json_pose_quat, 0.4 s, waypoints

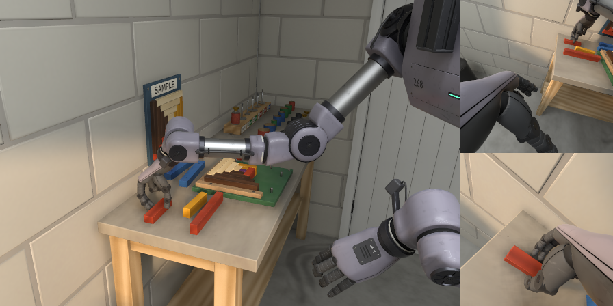R 646 -271 871, -17 7 -98, 91 -38 -18, 40, tips 15 19 124, 23 74 125, 5 74 125, -11 40 66, -27 38 59. L 236 68 930, -19 -63 -75, -96 -5 28, 96, tips 15 12 123, 26 -105 124, 5 -106 125, -16 -106 122, -40 -102 103. Base. Camera 514 675 1387, -7 -93 -36, -100 6 2
{"right": {"position": [0.646, -0.271, 0.871], "rotation": [0.076, -0.829, -0.552, 0.052], "gripper": 0.040, "thumb": [0.015, 0.019, 0.124], "index": [0.023, 0.074, 0.125], "middle": [0.005, 0.074, 0.125], "ring": [-0.011, 0.040, 0.066], "little": [-0.027, 0.038, 0.059]}, "left": {"position": [0.236, 0.068, 0.930], "rotation": [0.323, 0.712, -0.607, 0.144], "gripper": 0.096, "thumb": [0.015, 0.012, 0.123], "index": [0.026, -0.105, 0.124], "middle": [0.005, -0.106, 0.125], "ring": [-0.016, -0.106, 0.122], "little": [-0.040, -0.102, 0.103]}, "base": [0.000, 0.000, 0.000]}

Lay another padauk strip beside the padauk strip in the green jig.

{"right": {"position": [0.646, -0.271, 0.863], "rotation": [0.075, -0.829, -0.552, 0.051], "gripper": 0.027, "thumb": [0.015, 0.026, 0.124], "index": [0.023, 0.068, 0.125], "middle": [0.005, 0.066, 0.125]}}
